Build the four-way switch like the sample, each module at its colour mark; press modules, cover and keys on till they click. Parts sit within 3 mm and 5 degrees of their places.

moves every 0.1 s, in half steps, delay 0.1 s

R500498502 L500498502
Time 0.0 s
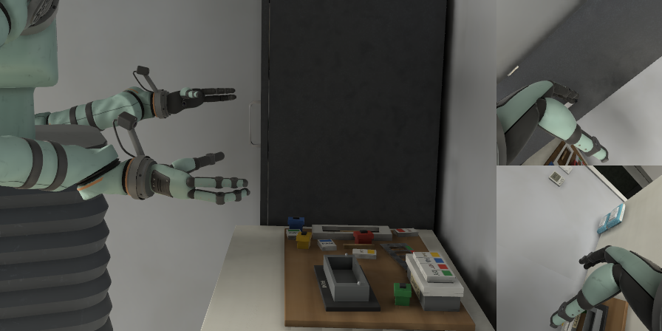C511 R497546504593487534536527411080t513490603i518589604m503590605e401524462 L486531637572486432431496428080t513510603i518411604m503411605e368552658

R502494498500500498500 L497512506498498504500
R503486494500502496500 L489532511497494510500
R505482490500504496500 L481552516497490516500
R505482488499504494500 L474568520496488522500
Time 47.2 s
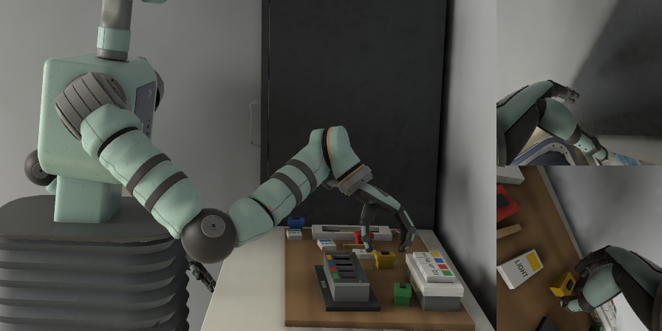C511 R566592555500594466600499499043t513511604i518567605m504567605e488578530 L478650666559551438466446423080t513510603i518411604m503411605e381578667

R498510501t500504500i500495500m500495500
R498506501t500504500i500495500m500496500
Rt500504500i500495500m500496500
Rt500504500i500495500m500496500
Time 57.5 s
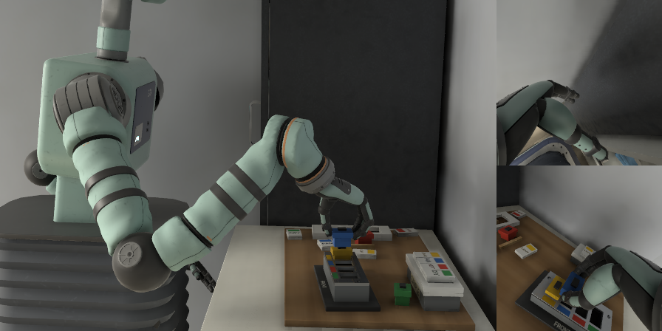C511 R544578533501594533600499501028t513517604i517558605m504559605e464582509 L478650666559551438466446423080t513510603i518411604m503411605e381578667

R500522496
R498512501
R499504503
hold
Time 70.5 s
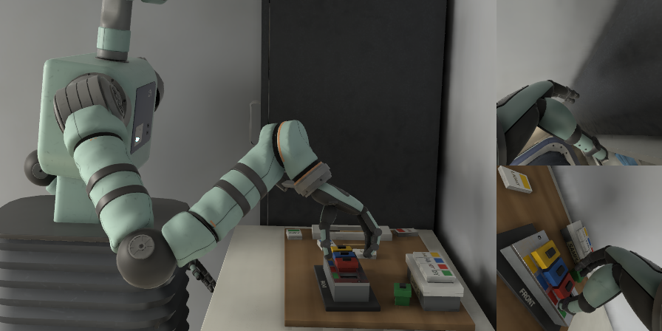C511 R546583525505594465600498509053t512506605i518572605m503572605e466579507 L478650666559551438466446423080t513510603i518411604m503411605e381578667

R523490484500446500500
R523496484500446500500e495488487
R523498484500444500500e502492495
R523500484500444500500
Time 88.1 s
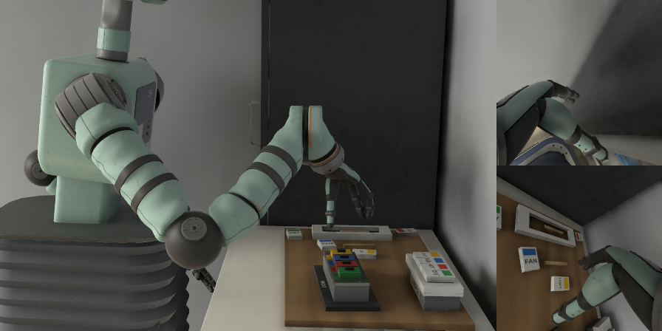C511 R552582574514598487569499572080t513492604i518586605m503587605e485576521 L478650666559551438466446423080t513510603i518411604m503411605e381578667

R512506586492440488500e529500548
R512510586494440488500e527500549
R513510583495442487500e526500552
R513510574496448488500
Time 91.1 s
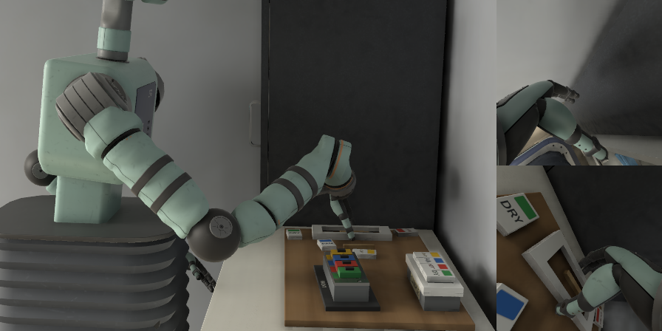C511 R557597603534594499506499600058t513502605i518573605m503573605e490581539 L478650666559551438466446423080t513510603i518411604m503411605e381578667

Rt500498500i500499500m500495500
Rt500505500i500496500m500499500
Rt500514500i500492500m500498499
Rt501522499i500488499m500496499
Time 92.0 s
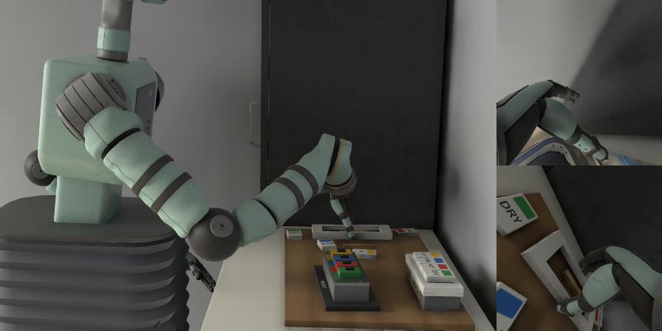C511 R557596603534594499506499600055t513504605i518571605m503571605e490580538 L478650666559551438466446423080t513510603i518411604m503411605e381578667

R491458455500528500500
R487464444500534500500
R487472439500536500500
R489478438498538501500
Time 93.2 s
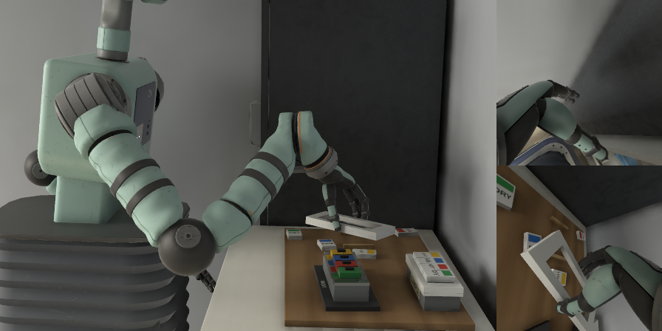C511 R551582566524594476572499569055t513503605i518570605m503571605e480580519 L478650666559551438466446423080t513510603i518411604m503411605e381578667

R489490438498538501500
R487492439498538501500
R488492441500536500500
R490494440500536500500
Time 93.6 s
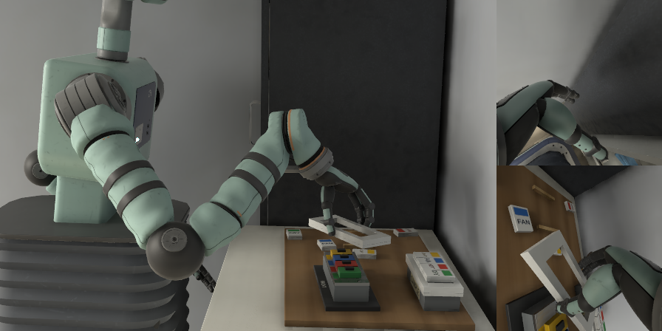C511 R549581552516594470589500546055t513503605i518570605m503571605e475579514 L478650666559551438466446423080t513510603i518411604m503411605e381578667

R490494440498536501500
R489496438497536499500
R490498440497536499500
R492504448500532500500e487506497
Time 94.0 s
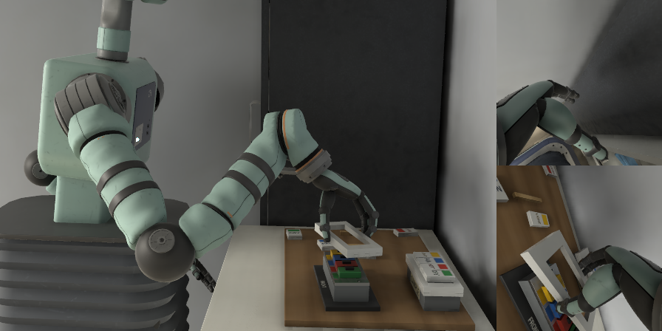C511 R546581536506594467599499516055t513503605i518570605m503571605e471579510 L478650666559551438466446423080t513510603i518411604m503411605e381578667

R494508461500524500500
R495510480498514501500
R497508495
R498504501
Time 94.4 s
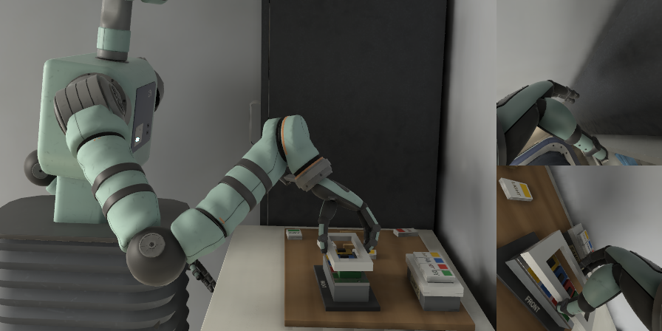C511 R545583529501594466600500501055t513503605i518570605m503571605e469580510 L478650666559551438466446423080t513510603i518411604m503411605e381578667

hold
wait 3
R499496503
R500496504
hold
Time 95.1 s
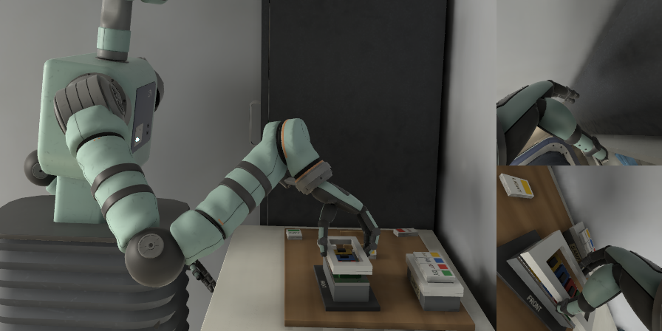C511 R545584529501594466600500501055t513503605i518570605m503571605e469580510 L478650666559551438466446423080t513510603i518411604m503411605e381578667

hold
hold
R498498501501500497500
R497502499503502496500
R497506499
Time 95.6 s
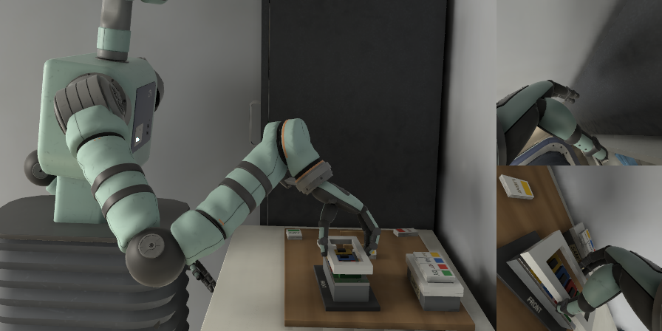C511 R545584529502594466600499501055t513503605i518570605m503571605e468581510 L478650666559551438466446423080t513510603i518411604m503411605e381578667

R496508502
R498506501
R498504501
R498504501
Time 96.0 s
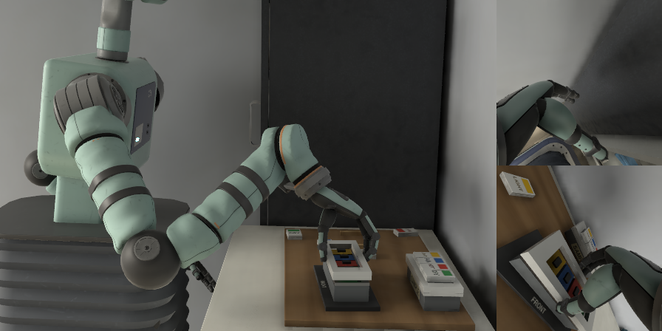C511 R545587529502594467600498500055t513503605i518570605m503571605e467581509 L478650666559551438466446423080t513510603i518411604m503411605e381578667

R499504503
R499504503
R498502501
hold
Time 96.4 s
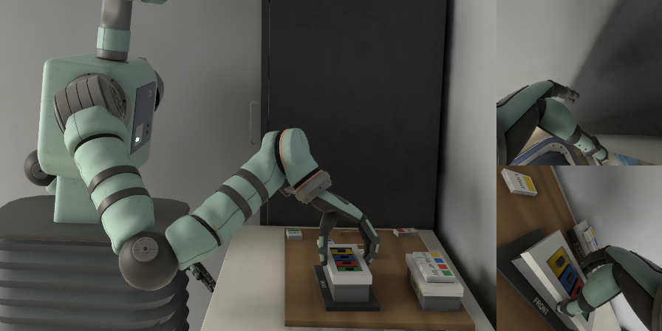C511 R545588529502594467600498500055t513503605i518570605m503571605e466582509 L478650666559551438466446423080t513510603i518411604m503411605e381578667

hold
hold
R496502502t501530496i499480497m501489498
R496508502t502538492i499475494m501486497
R498512501t502539492i499474494
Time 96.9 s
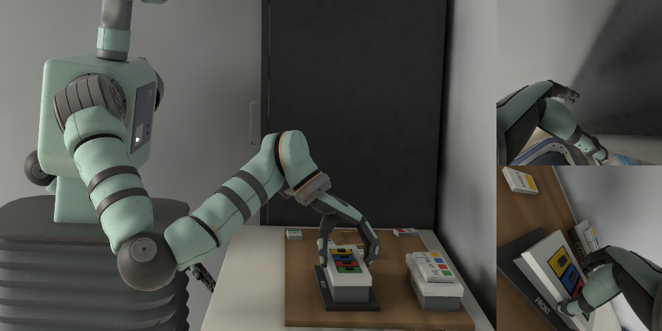C511 R545589529502594467600498500054t512504605i518570605m504571605e466582509 L478650666559551438466446423080t513510603i518411604m503411605e381578667

R498516501m501485497
R498522501
R500526500
R499524498
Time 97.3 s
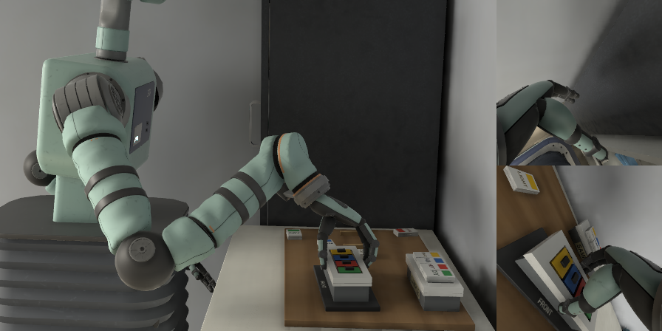C511 R545590529502594466600497500053t510504605i517570605m503571605e465582510 L478650666559551438466446423080t513510603i518411604m503411605e381578667

hold
hold
R497508499501500502500t502520499i500487499m500493499
R498498501500500500500t500501500i500500501m500499500
R498498501t500499500i500501500m500501500
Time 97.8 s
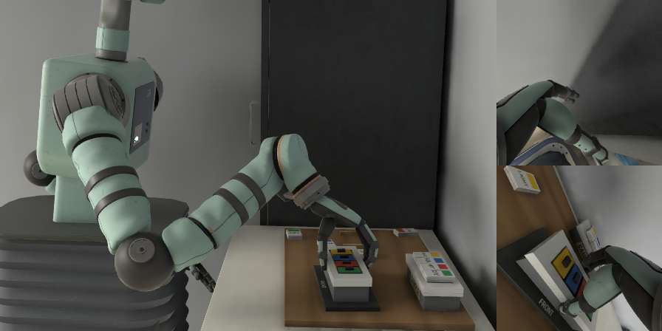C511 R545590530502594466600497499054t510504605i517571605m503572605e465583510 L478650666559551438466446423080t513510603i518411604m503411605e381578667

R498496501t500499500i500501500
R498486501t500499500i500501499m500502500
R498476501t500498500i500502500m500502500
R498468501t501494500i500509500m500507500
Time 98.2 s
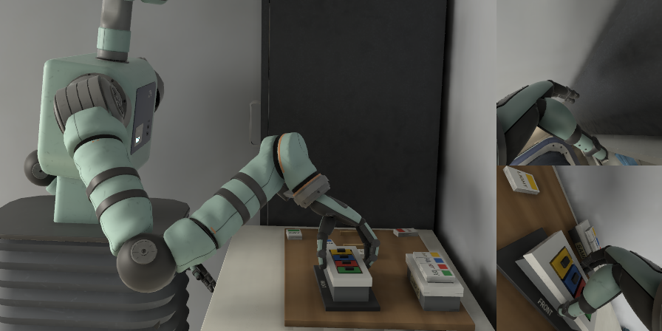C511 R545588530503594466600497500059t510501604i517573605m503574605e466582510 L478650666559551438466446423080t513510603i518411604m503411605e381578667

R499468503t502495500i501507500
R499478503t503498500
Rt502501500i501501500
hold
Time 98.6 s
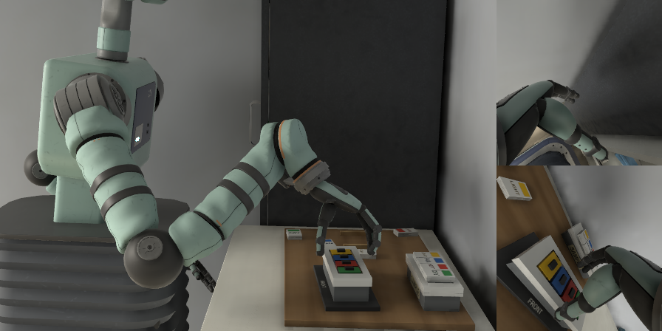C511 R545584530503594466600497500070t511497604i517580605m503580605e468581510 L478650666559551438466446423080t513510603i518411604m503411605e381578667

Rt501501500
hold
Rt500499500i499501500m500495500
Rt500496500i498504500m500478494
Rt500493499i496507499m501461475
Rt500493499i496507499m502464462
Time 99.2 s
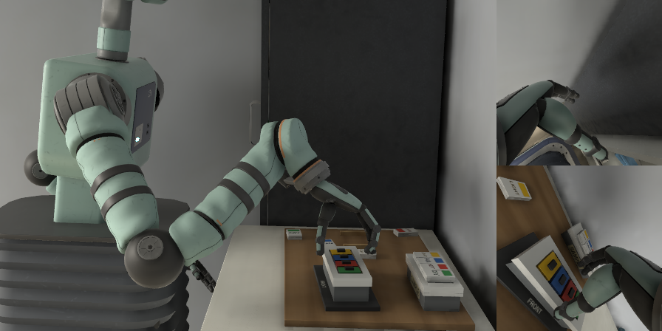C511 R545584530503594466600497500066t512496604i516584605m503566602e468581510 L478650666559551438466446423080t513510603i518411604m503411605e381578667

Rm502479466
hold
Rm500499493
Rm500500497
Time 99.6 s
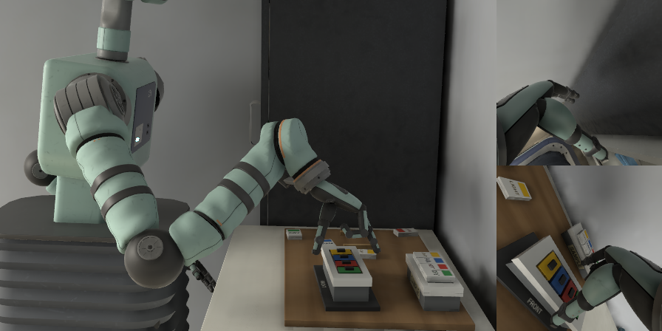C511 R545584530503594466600497500060t512490603i513589604m505537563e468581510 L478650666559551438466446423080t513510603i518411604m503411605e381578667

R498496501t501502501i500493502
R500486504t501508501i500490501
R501478511504502500500t500509501i500492501
R508482529515504499500t500504501i500496500
R517492547524506499500t500502500
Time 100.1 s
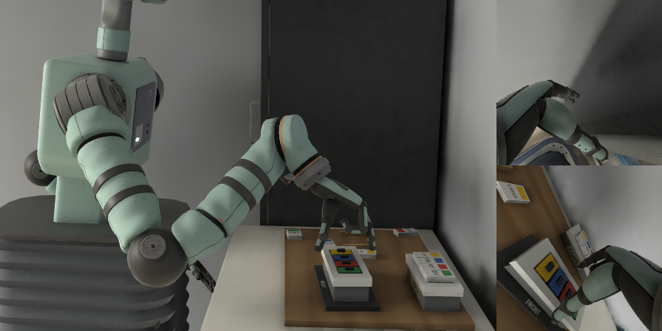C511 R545581531502595469600497499049t513496604i513580605m505537562e471581512 L478650666559551438466446423080t513510603i518411604m503411605e381578667

R522498556530506501500t500501500
R522500561531506500500
R522502561530506498500t500502499
R522504561530506498500t500504501i500494501
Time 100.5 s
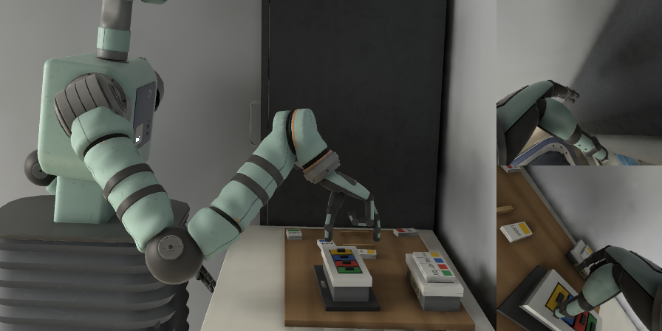C511 R550582543501599488600498494047t513498605i513579605m505537562e476582519 L478650666559551438466446423080t513510603i518411604m503411605e381578667

R522506561532506497500t500501500i499500500
R520508562532506497500i500501500
R519510560532508497500
R520510557530508496500
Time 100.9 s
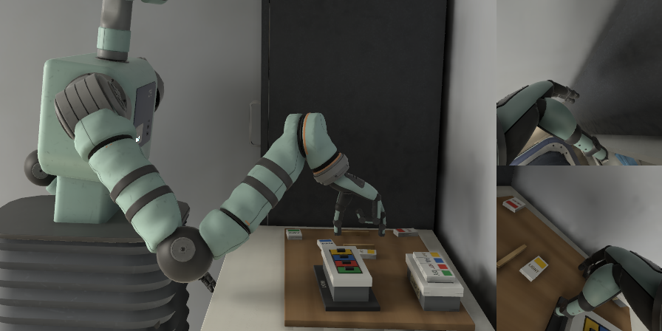C511 R556584558503599515599499488045t513500605i513578606m505537562e479586528 L478650666559551438466446423080t513510603i518411604m503411605e381578667

R516510550525506496500
R512510537521504496500
R507508523513502498500
R502504513506500499500
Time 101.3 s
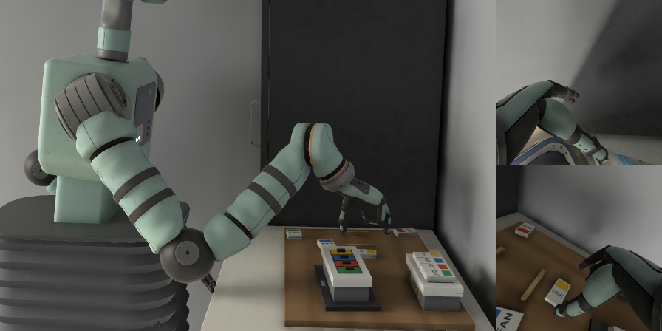C511 R559587568505595531599500484046t513500605i513579606m505537562e479588533 L478650666559551438466446423080t513510603i518411604m503411605e381578667

R498500505504500498500
R498498501
hold
hold
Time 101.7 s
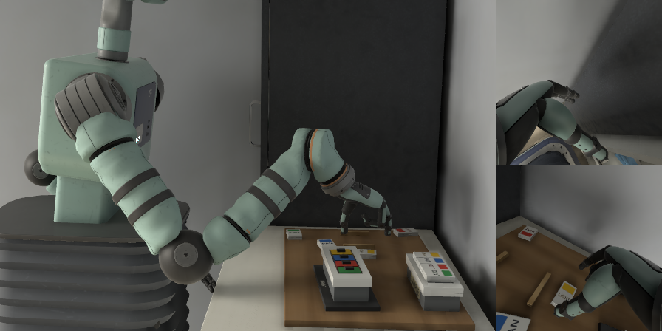C511 R560588570506594534599500484046t513500605i513579606m505537562e478588534 L478650666559551438466446423080t513510603i518411604m503411605e381578667

R498510501t500502500i500498500
R498524501500502500500t500504500i500496500
R496528500i500496500
R496528500t500504500i500496500
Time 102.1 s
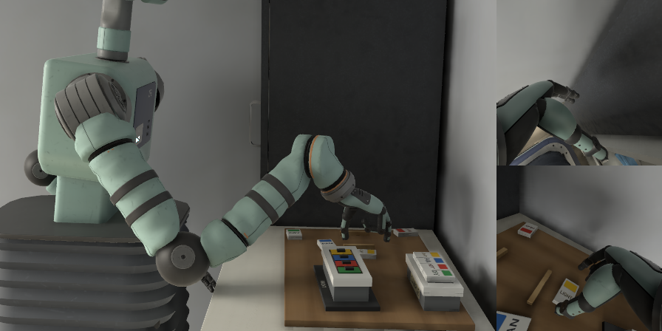C511 R560591570506594534599500483042t513502605i513576606m505537562e477589534 L478650666559551438466446423080t513510603i518411604m503411605e381578667

R496522502t500503500i500496500
R498518501t500503500i500496500
R498512501t500503500i500496500
R498506501t500503500i500496500
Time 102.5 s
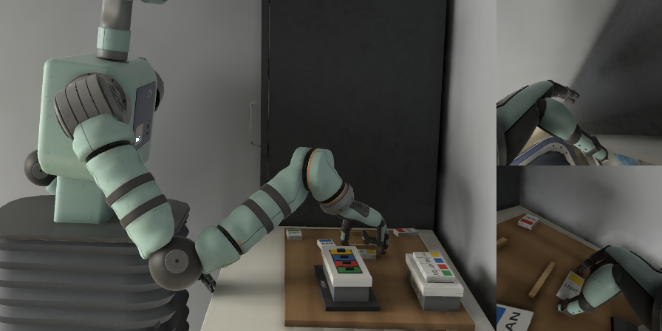C511 R559597570506594534599500483036t513505605i513572606m505537562e474591533 L478650666559551438466446423080t513510603i518411604m503411605e381578667

Rt500503500i500496500
Rt500503500i500496500
Rt500504500i500495500
Rt500504500i500495500
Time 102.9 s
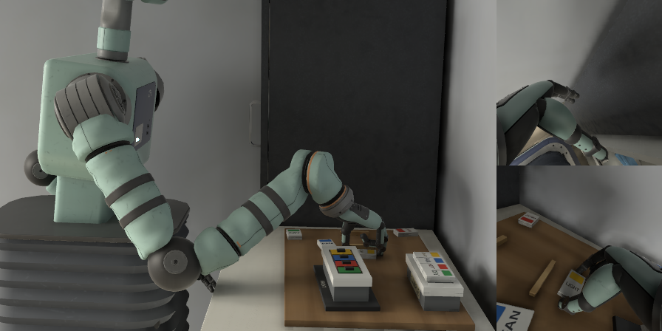C511 R559598570506594534599500483029t513509605i513566606m505537562e473592534 L478650666559551438466446423080t513510603i518411604m503411605e381578667

Rt500504500i500495500
Rt500501500i500499500
Rt500508499i500492498m500500499
Rt500515498i501485497m500500497
Rt501520496i502481495
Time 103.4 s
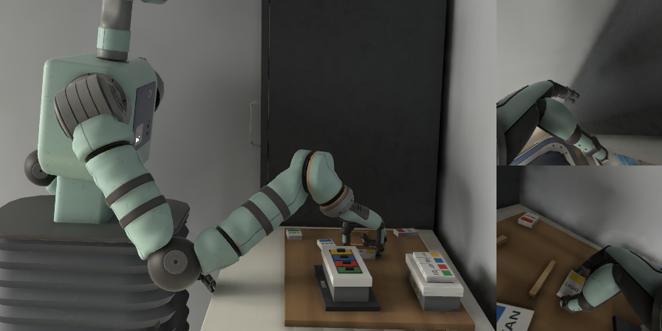C511 R559598570506594534598500483026t513511605i513563605m505537562e473592534 L478650666559551438466446423080t513510603i518411604m503411605e381578667

Rt501519497i502482496m500500497
Rt501521496i502480495m500500497
Rt501520496
Rm500500497
hold
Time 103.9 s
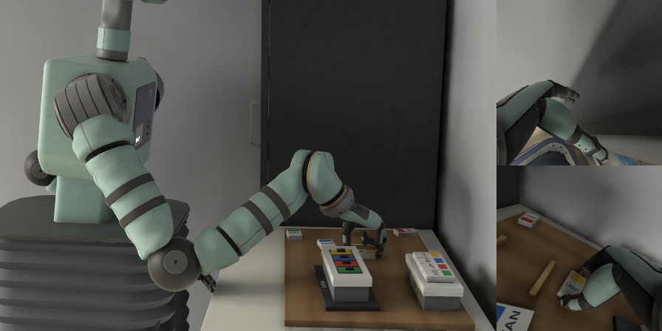C511 R559598570506594534598500483025t513512604i512563605m505537557e473592533 L478650666559551438466446423080t513510603i518411604m503411605e381578667

hold
R497482499m500500498
R496466496
R488450477499496498500
R476440456500492500500t500520496m500501498
